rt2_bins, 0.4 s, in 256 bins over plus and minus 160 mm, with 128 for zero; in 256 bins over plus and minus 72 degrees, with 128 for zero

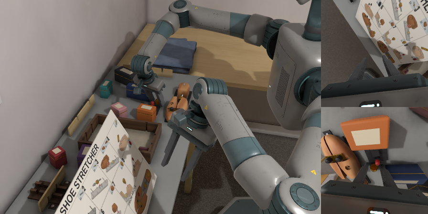R 537 -304 21, -27 -37 -89, 81 -59 0, 45. L 502 313 191, 30 5 -95, 75 -63 20, 60. Base. Camera 582 1069 905, -4 -83 -55, -100 3 2

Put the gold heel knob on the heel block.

0 128 128 127 128 128 128 165 128 128 128 128 128 128 135 128 128 128
